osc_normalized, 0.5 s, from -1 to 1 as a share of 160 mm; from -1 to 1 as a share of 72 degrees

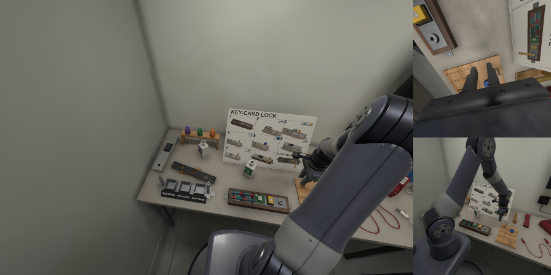R 444 -214 99, 0 1 -100, 100 1 0, 23. Base. Camera 19 166 768, 67 12 -73, 17 -98 0

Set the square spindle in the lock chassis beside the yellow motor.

[0.226, -0.319, -0.101, -0.001, -0.004, -0.007, 0.58, 0.000, 0.000, 0.000]
